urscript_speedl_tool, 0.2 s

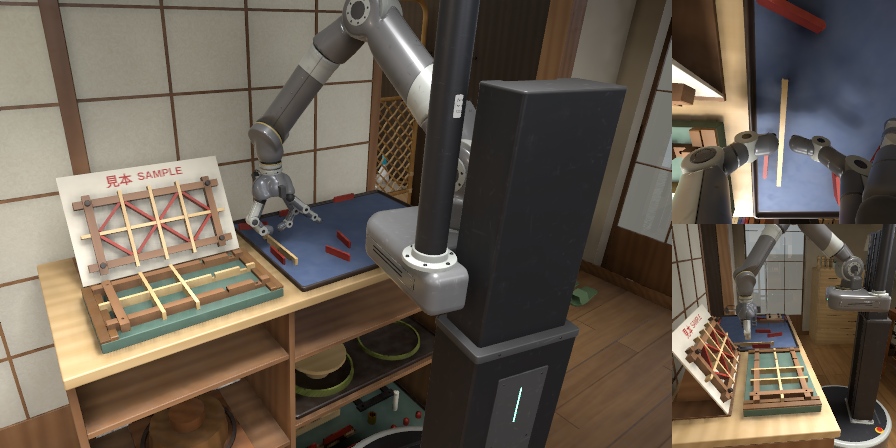R -156 575 1230, 3 100 1, 82 -4 57, 12, tips 0 -19 158, 30 125 157, 0 16 160, -30 125 157. Base. Camera 1432, 1 41 91, 100 -3 0

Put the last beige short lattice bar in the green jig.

speedl(in_tool([0.007, -0.002, 0.005, -0.01, -0.01, 0.06]), a=5)
rq_move(234)
set_thumb([0.000, 0.000, 0.000])
set_index([0.000, 0.000, 0.000])
set_middle([0.000, 0.000, 0.000])
set_ring([0.000, 0.000, 0.000])
set_base([0.000, 0.000, 0.00])
